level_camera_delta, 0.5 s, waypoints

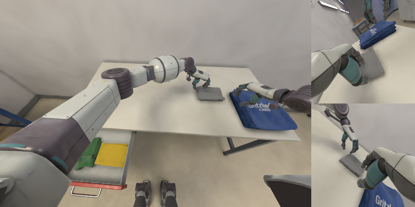R 519 505 391, -5 98 20, -20 -21 96, 46, tips 22 25 153, 30 91 154, 6 91 154. L 349 594 575, 20 98 1, -98 20 -5, 47, tips 21 -24 153, 30 -92 154, 6 -91 154. Base. Head 0 55. Camera 1488, 0 82 57, 100 0 0

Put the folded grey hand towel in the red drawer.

R500496489500500500501t500499500i500500500m500500500 L502503506500512501499t500501500i500500500m500500500 B500500500
